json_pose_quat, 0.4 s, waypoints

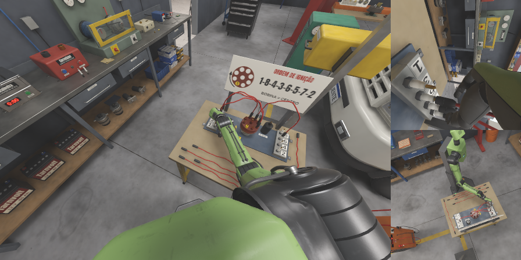R 627 -358 121, 46 -67 -58, 82 57 -1, 19, tips 15 23 124, 15 71 126, 6 43 73, -10 41 65. Base. Head -18 56. Camera 117 -22 799, 53 -17 -83, -31 -95 0
{"arm": {"position": [0.627, -0.358, 0.121], "rotation": [0.401, 0.409, 0.790, -0.216], "gripper": 0.019, "thumb": [0.015, 0.023, 0.124], "index": [0.015, 0.071, 0.126], "middle": [0.006, 0.043, 0.073], "ring": [-0.010, 0.041, 0.065]}, "base": [0.000, 0.000, 0.000], "head": [-0.315, 0.977]}

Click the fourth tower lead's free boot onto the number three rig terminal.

{"arm": {"position": [0.628, -0.358, 0.121], "gripper": 0.016, "thumb": [0.015, 0.025, 0.124], "index": [0.015, 0.067, 0.126], "middle": [0.006, 0.044, 0.074]}}
